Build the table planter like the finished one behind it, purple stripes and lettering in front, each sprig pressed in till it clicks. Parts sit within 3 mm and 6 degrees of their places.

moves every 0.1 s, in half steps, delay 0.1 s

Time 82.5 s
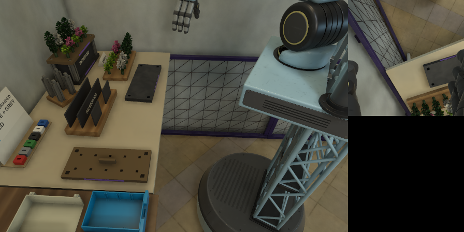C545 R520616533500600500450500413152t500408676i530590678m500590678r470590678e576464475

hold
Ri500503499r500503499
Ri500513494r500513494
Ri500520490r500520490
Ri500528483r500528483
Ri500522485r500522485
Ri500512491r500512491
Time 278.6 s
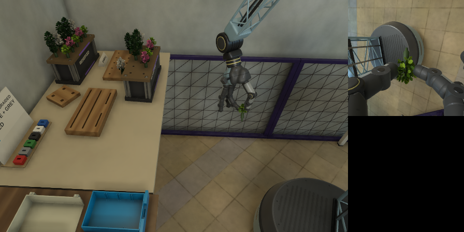C545 R575666434528585455438552559022t500476675i530595676m500522677r470595676e592515410

R490424456532482488500e529432402
R488422457533484490500e550426424
R489422459534484494500e553434422
R489426459533484496500
R489428459532486499500
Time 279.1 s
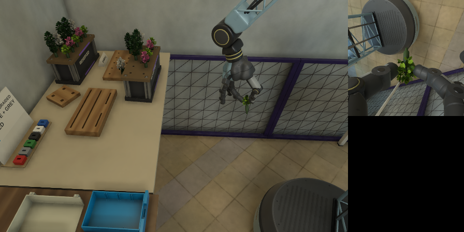C545 R572646423539591487433538563022t500476675i530594676m500522677r470595676e600497385

R490428463534488503500
R489426464533488505500
R490426461532488508500e573452447
R489430464530490509500e575456461
R491438469526492510500
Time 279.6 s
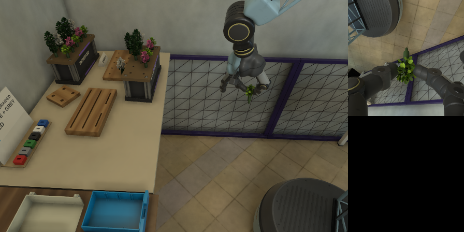C545 R569627414534592518424515564022t500476675i530594676m500522677r470595676e617483364

R492448471522492510500
R494460476517494510500
R495476489511496504500
hold
hold
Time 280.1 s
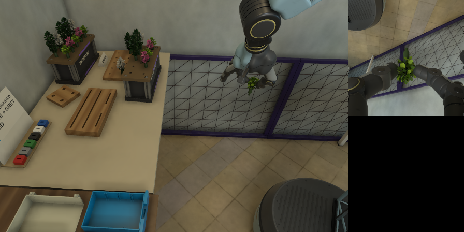C545 R567616408526590534421500561022t500476675i530594676m500522677r470595676e631476357

R501500502500500500500
hold
R502500499 B504500500
B511500500
B521500500
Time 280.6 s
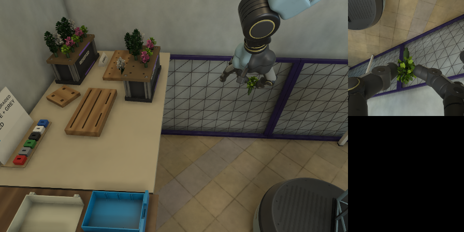C545 R566616409526590534421500561022t500476675i530594676m500522677r470595676e631476357

B530500500
B538500500
B545500499
B552500499
B558500499
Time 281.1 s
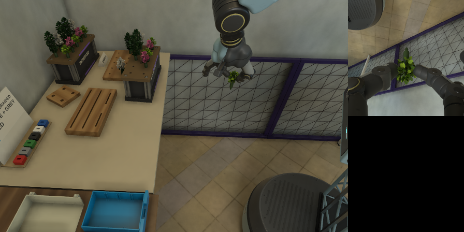C545 R550616418526590534421500561022t500476675i530594676m500522677r470595676e616476366

B563500499
B567500499
B570500499
B571500499
B571500499
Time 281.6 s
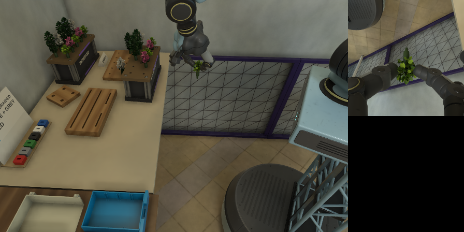C545 R519616436526590534421500561022t500476675i530594676m500522677r470595676e586476383

B570500500
B568500500
B564500499
B560500499
B554500499
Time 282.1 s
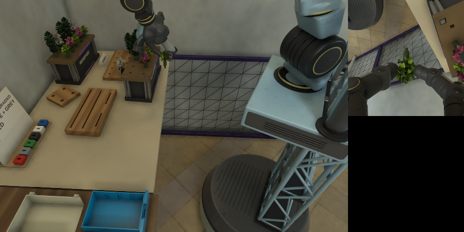C545 R488616454526590534421500561022t500476675i530594676m500522677r470595676e554477401

B548500499
B540500500
B532500500
B523500500
B514500500
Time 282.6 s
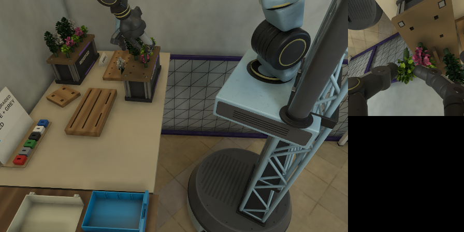C545 R469616465526590534421500561022t500476675i530594676m500522677r470595676e533477413

hold
hold
R502502499
R499516498
R499532498498500501500
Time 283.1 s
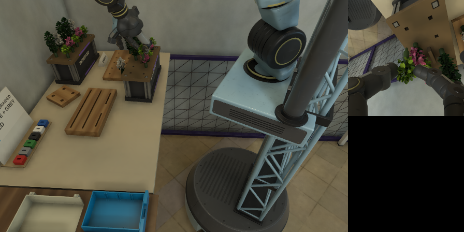C545 R467616466526590534421500561022t500476675i530594676m500522677r470595676e530477415

R500542496
R500546496498500501500
R498544495
R498534495497500499500
R499520498
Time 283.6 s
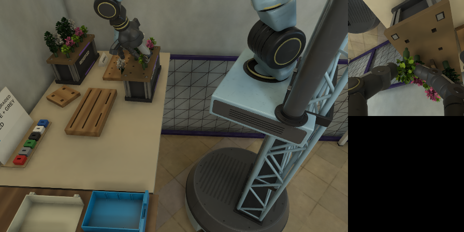C545 R467628465526591533421501561023t500476675i530594676m500523677r470595676e523480413

hold
hold
hold
hold
hold
R501500502m500474490
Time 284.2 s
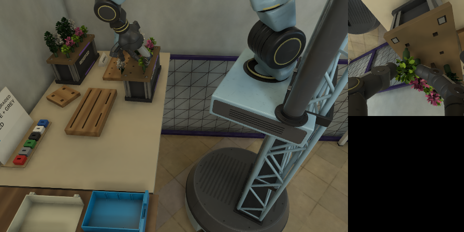C545 R466629465527591532421501561027t500475675i530594676m500525678r470595676e521481413

hold
R501500502
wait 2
R498502496500500504500
R495506493501500508500
R498508496
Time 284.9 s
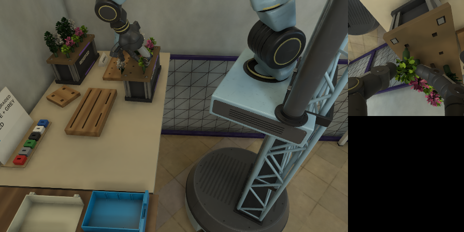C545 R466630465525591532421500561028t500474675i530594676m500525678r470595676e522481413

R503510501
R505510507
R505508507
R502508504
R500508500
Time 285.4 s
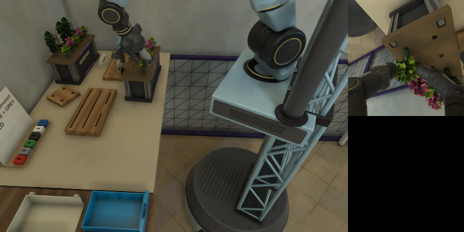C545 R467632465523592533421498561028t500474675i530594676m500525678r470595676e521482413

hold
hold
hold
R500504500
R500510500
R500516500
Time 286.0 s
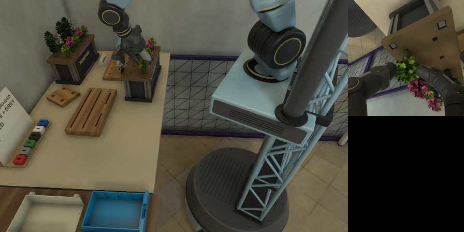C545 R467633465523592533421498561028t500474675i530594676m500525678r470595676e520482413

R501516502
R501516502
R502514504
R502504504
R503494503
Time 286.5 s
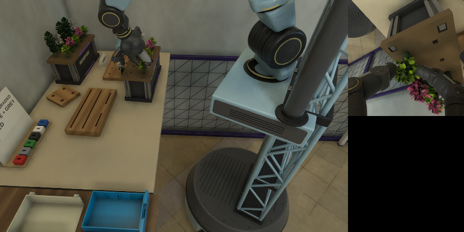C545 R466634465523592533421498561028t500474675i530594676m500525678r470595676e519483412

R503494503
hold
hold
hold
R501502502t500509498m500486496
R500504500t500499500m500499500
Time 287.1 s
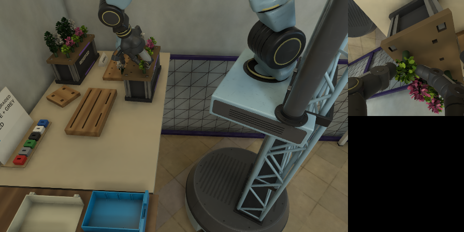C545 R467634465523592533421498561028t500474675i530594676m500525678r470595676e520482413

Rm500501500
R501502502
Rt500499500m500500499
Rm500501500
Rt500495500i500502499m500505500r500502499
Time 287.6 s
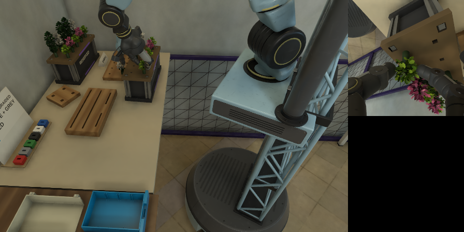C545 R466634465523592533421498561033t500471676i530594676m500527678r470595676e519483413

Rt500494500i500515492m500505500r500515492
Ri500520489r500520489
R500498500t500498500i500520488m500501500r500520488
R500480500i500516489r500516489
R498456501i500511491r500510492
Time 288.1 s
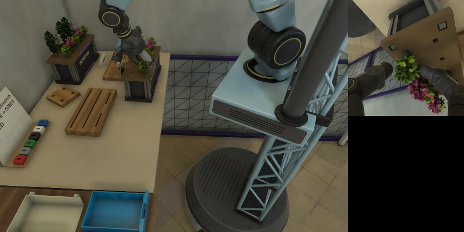C545 R467634465524592533421498561043t500466676i530615665m500532678r470615665e519483413

R490438511501498502500i500507494r500506494
R478436525i500503497r500504496
R455468546498496501500i500505496r500505496
R435506566496494502500r500503497
R426538574496494502500r500504496
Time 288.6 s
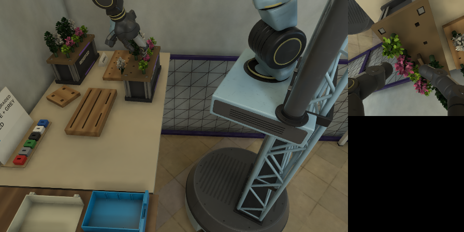C545 R460622472521592533420497559042t500466676i530623659m500532678r470622659e525479416

R428550575497496503500i500501499
R432556574498494505500
R432556574498494505500
R436554577498494505500
R439550580
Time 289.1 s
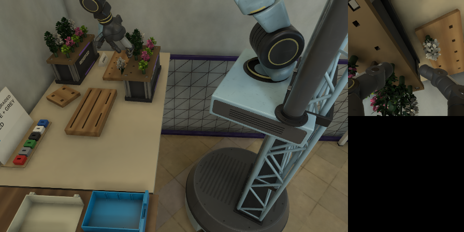C545 R441635492518593531417498556042t500466676i530625657m500532678r470625656e505492426

R455540572500496504500
R470530557
R486514532
hold
R498500501
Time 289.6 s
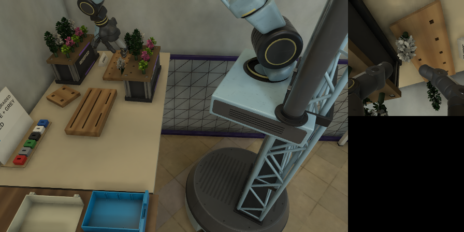C545 R432643507516594531416497554042t500466676i530625657m500532678r470625656e494502436

hold
R501502502
R503514501
R505528502
R503540503497502499500
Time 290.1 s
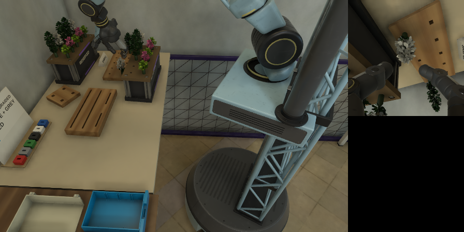C545 R432645507515594531416496554042t500466676i530625657m500532678r470625656e493503436

R502544504t500501500m500498500
R501540502500500500500t500505500m500495500
R499532498t500508500m500495500
R501518497t500505500m500495500
Rt500505500m500495500
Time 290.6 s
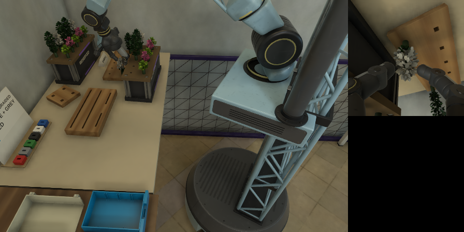C545 R433655507516594530416497554034t500471676i530625657m500528678r470625656e489508438

Rt500504499i500498502m500491498r500498502
Rt500510497i500494505m500482494r500494505
Rt500516494i500493506m500473489r500493506
Rt500516494i500493506m500475490r500492506
R500498500t500518494i500492506m500475490r500492506
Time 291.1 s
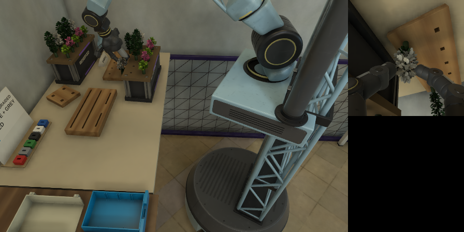C545 R433655507516594530416497554028t500473675i530619662m500524677r470619661e488508438

R501480497i500492506r500492506
R501456493i500492506m500477491r500492505
R507432475i500492505r500492505
R514420457r500492505
R518410446i500497502r500492505
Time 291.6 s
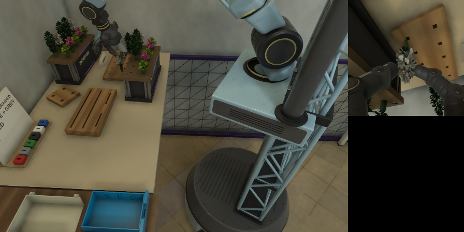C545 R433644504516594530416496554023t500476675i530607670m500522677r470607669e493503436

R518406442i500495502r500492505
R523408439499502498500i500495503r500492504
R528414435499504498500i500496502r500494503
R548440435499506498500i500496502
R565470440499508498500e559462465
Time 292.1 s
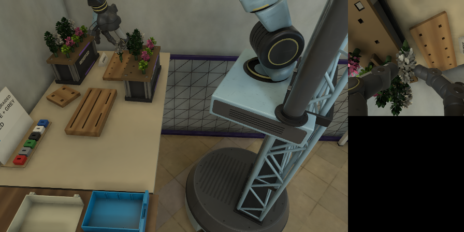C545 R440621487515594530417496555023t500476675i530602674m500522677r470597675e510488426

R570494465499508498500e545472478
R559508489i500497501r500498500
R537510503
hold
R502500499i500498501
